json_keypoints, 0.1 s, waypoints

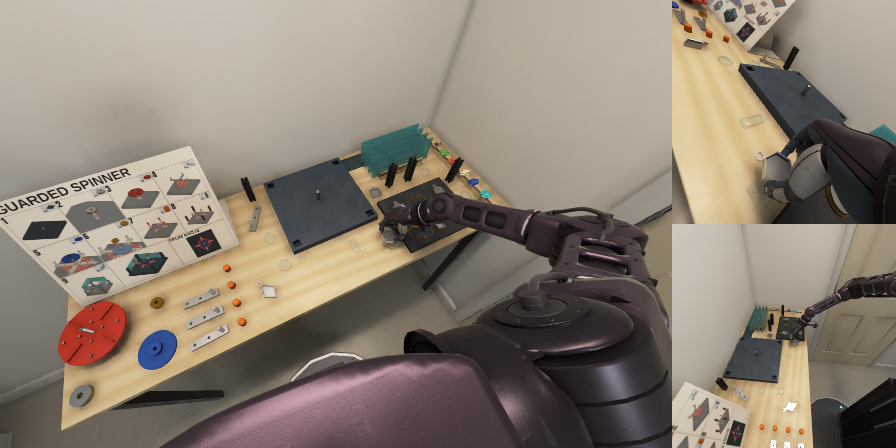R 421 -295 893, -10 14 -99, 84 54 -1, 21, tips 13 16 105, 12 62 105, 6 37 55, -8 35 49, -18 35 44. Base. Camera 115 -26 1554, 50 -17 -85, -33 -95 0
{"arm": {"points": [433.3, -311.6, 1010.9, 404.4, -306.1, 892.8, 438.6, -283.9, 892.5], "thumb": [13.1, 16.4, 104.6], "index": [12.5, 62.4, 105.1], "middle": [5.6, 37.2, 55.1], "ring": [-8.4, 35.3, 48.6], "little": [-18.3, 34.5, 44.1]}, "base": [0.0, 0.0, 0.000]}

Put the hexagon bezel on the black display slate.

{"arm": {"points": [422.7, -335.7, 1017.3, 407.5, -316.1, 899.2, 432.7, -313.4, 899.1], "thumb": [14.1, 31.5, 101.7], "index": [13.9, 48.3, 102.3], "middle": [5.6, 38.2, 52.6], "ring": [-8.4, 36.1, 47.8], "little": [-17.9, 35.5, 42.5]}}
